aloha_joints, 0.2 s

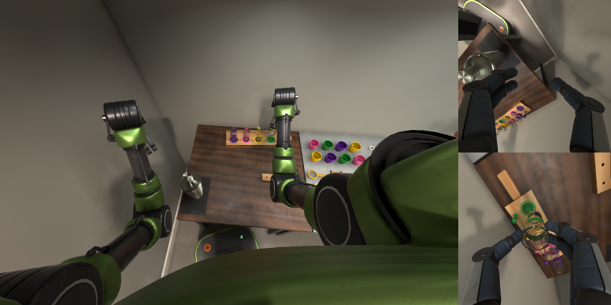R joints 17 18 101 -15 -82 -160, 584 -403 202, -1 0 -100, -77 64 1, 32, tips 0 -25 145, 12 25 146, -12 24 146. L joints -8 19 125 -22 -107 -160, 537 199 322, 0 0 -100, 90 43 1, 56, tips 0 37 146, 12 -35 146, -12 -35 146. Torso joints 716. Base. Head -15 60. Camera 99 -19 884, 48 -13 -87, -27 -96 0
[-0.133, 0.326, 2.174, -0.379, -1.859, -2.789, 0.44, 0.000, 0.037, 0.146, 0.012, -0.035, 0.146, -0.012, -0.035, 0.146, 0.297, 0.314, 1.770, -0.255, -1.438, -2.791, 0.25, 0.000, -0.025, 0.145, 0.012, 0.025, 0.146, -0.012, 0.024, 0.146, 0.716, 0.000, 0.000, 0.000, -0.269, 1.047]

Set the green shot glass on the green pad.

[-0.133, 0.325, 2.175, -0.379, -1.860, -2.789, 0.44, 0.000, 0.037, 0.145, 0.012, -0.036, 0.146, -0.012, -0.036, 0.146, 0.322, 0.309, 1.627, -0.250, -1.281, -2.775, 0.14, 0.000, -0.017, 0.143, 0.012, 0.018, 0.144, -0.012, 0.017, 0.144, 0.716, 0.000, 0.000, 0.000, -0.268, 1.047]
